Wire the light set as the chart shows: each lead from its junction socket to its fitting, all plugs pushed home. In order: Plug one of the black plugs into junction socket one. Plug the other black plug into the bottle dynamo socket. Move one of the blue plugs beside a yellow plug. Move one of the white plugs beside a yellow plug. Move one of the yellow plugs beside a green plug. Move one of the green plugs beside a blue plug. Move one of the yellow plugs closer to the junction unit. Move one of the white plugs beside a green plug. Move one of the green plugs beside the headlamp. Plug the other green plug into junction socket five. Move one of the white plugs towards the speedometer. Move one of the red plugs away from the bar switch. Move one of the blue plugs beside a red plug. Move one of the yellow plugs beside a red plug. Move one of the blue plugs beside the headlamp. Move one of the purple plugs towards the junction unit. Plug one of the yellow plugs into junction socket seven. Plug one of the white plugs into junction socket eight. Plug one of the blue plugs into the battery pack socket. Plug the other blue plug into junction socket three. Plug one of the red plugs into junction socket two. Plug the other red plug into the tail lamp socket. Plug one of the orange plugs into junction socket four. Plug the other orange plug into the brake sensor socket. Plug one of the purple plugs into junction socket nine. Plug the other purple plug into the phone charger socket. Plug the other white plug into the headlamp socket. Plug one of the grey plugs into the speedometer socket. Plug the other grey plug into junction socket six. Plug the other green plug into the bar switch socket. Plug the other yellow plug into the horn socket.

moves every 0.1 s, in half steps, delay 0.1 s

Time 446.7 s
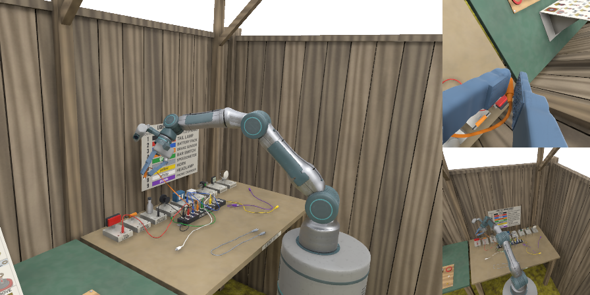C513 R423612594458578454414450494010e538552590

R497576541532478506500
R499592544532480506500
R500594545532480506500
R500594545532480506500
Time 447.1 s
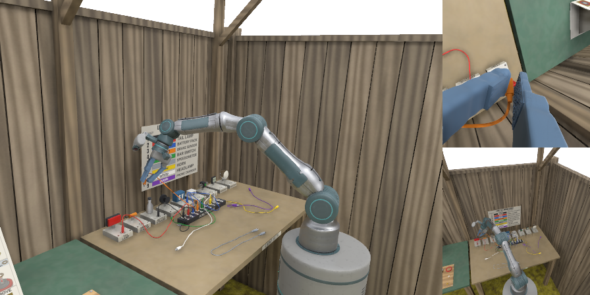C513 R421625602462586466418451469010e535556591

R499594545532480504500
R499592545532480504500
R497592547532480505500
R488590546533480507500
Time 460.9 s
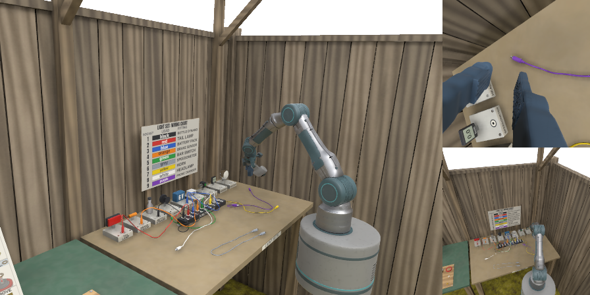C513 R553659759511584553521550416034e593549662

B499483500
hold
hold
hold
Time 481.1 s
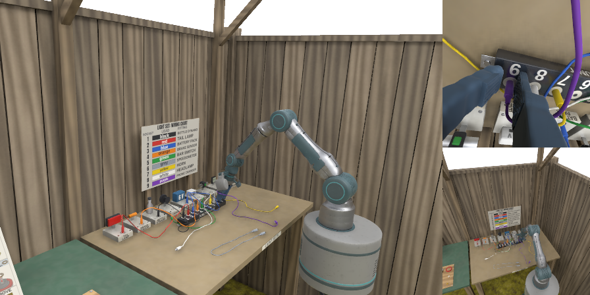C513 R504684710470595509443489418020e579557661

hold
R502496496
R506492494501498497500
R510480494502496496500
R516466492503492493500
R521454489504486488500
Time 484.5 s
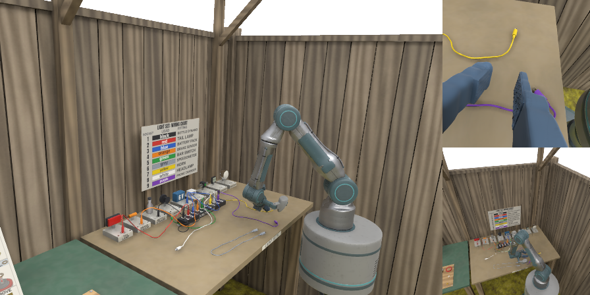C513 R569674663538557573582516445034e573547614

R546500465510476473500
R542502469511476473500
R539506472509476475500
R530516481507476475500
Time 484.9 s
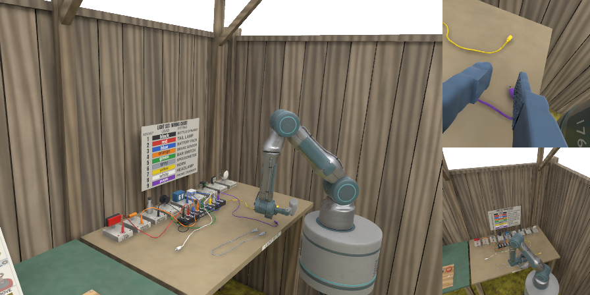C513 R577674655533544584593502462034e568552602

R519522489508480479500
R510520497505486485500
R503514498502492492500
R501506502
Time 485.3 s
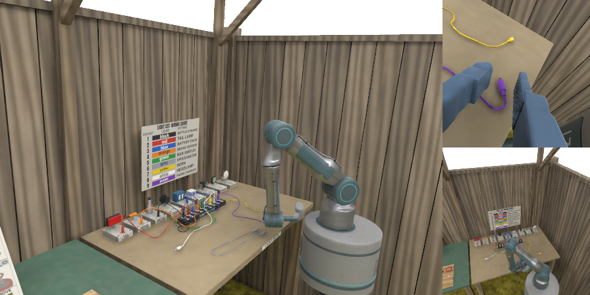C513 R581678652526534590597489476034e562562592

hold
R503498500500500500500
hold
hold
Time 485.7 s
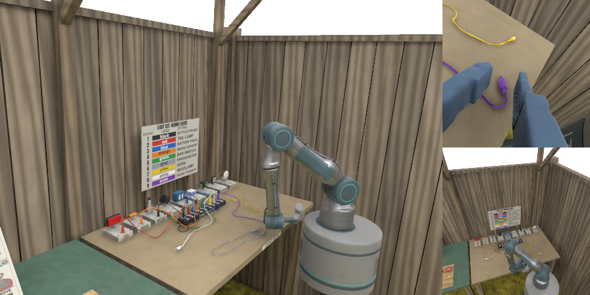C513 R581679652525534591597488478034e561563592

hold
R499498498 B500498500
R497498495 B500496500
R494498492 B499494500
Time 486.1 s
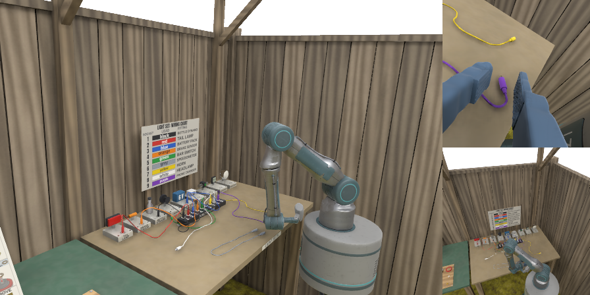C513 R581679652525533591597488478034e561563591

R494498487 B499492500
R490498483 B499490500
R487498482 B498488500
R485498479 B498487500
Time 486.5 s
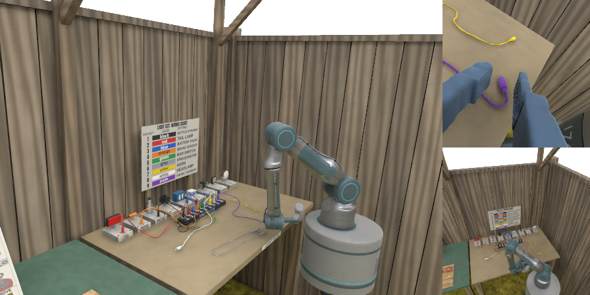C513 R581679652525534591597488478034e564563592

R487498478 B498486500
R483500476 B498485500
R483500475 B498484500
R483498476 B498483500
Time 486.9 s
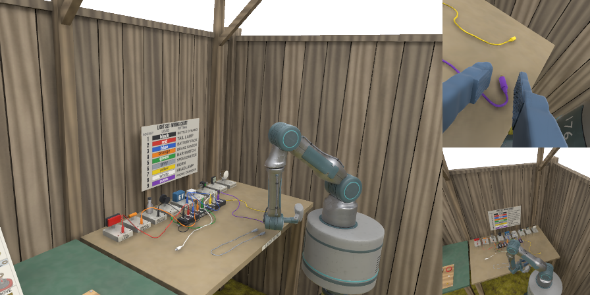C513 R581680651525534591597487478034e568563593

R483498476 B498484500
R483498476 B498485500
R485498476 B498485500
R485498479 B498486500
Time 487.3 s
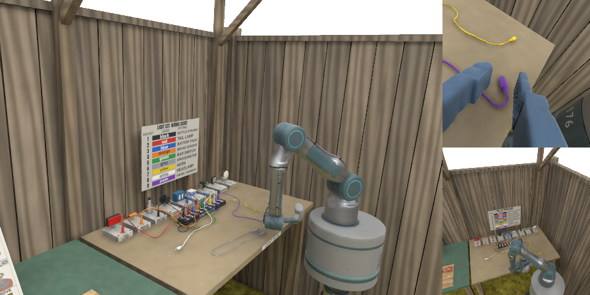C513 R581680651525534591597487478034e573564596

R489498481 B499488500
R490498483 B499489500
R491498487 B499491500
R494498492 B499493500
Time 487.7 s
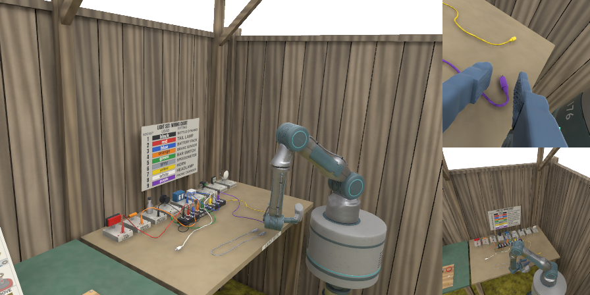C513 R581680651525534591597487478034e577564598

R497498492 B499495500
hold
hold
hold
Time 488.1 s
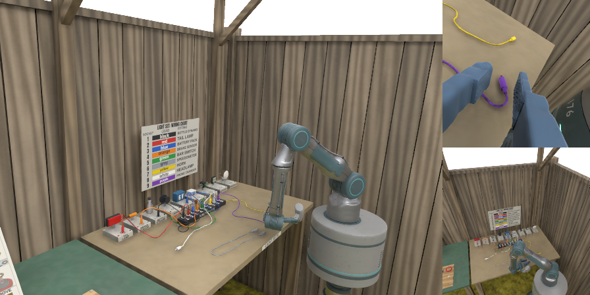C513 R581680652525534591597487478034e579564599

R503500508497492500482
R502502516496484501500
R502502523494474499500
R501504526493470500500
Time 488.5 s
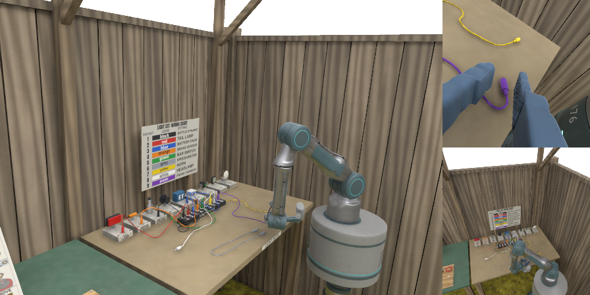C513 R581680654518535592598487486022e580564599

R502508525493470500500
R501514522493474500500
R503520514495482498500
R505522509497490499500
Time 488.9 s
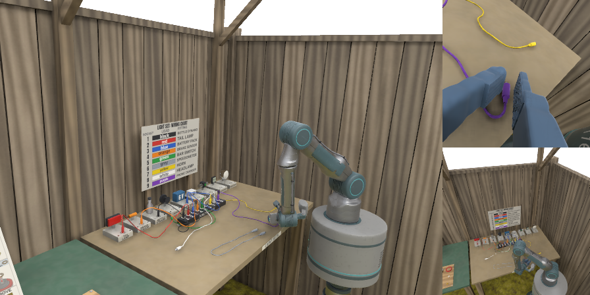C513 R580683659499540592599486507016e581562598

R505522504
R505518504
R504514503
R504508503
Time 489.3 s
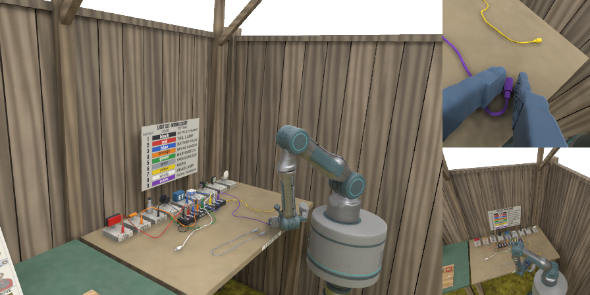C513 R581687660497540592599486510016e578567597

hold
hold
R503502501500500500493
hold
hold
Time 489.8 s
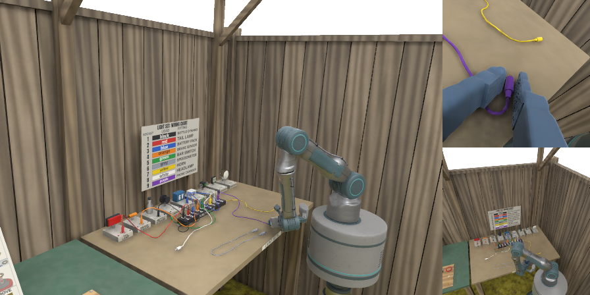C513 R581688660497540592599487510016e577568597

hold
hold
hold
R505492502
R505482502497502499500
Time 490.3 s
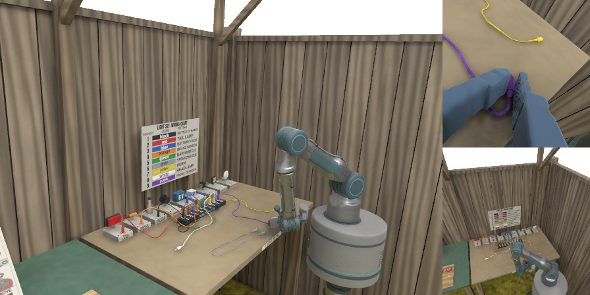C513 R581688660497540592599486510011e577568597

R502472499
R496464497498502501500
R494450497497508506500
R491436500493516513495
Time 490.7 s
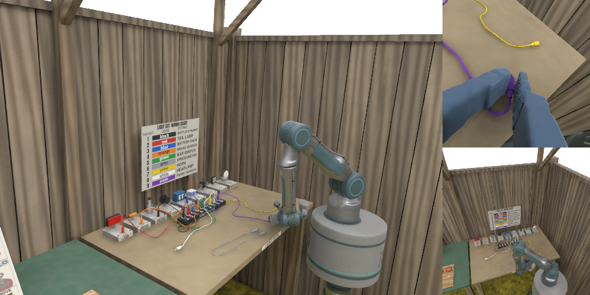C513 R580682659498541591599487508011e580562599

R486430512489522519495
R480430523488526523495
R475432530489530523500
R472434534488530523500
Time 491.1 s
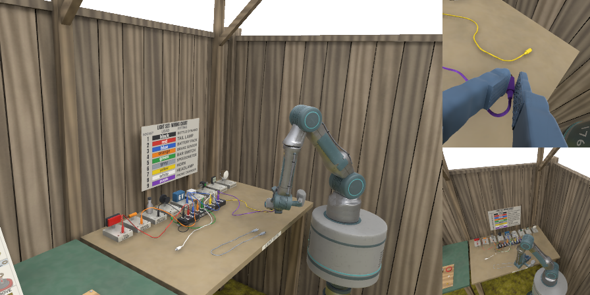C513 R577668662507549587600501492010e592546611

R470436536489528523500
R469438539490528524500
R464446543490528524500
R460458548488528524500
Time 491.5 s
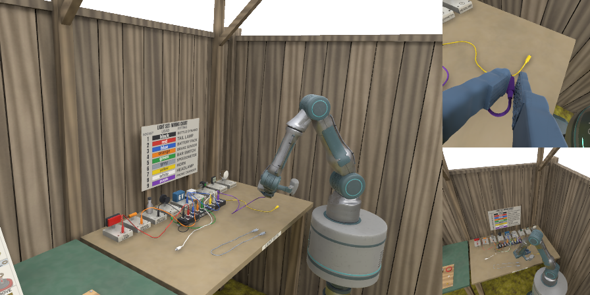C513 R570655670516559579594515470010e604535624

R455470553488528524500
R452480556488528524500
R449486559488528523500
R450490560489528522500
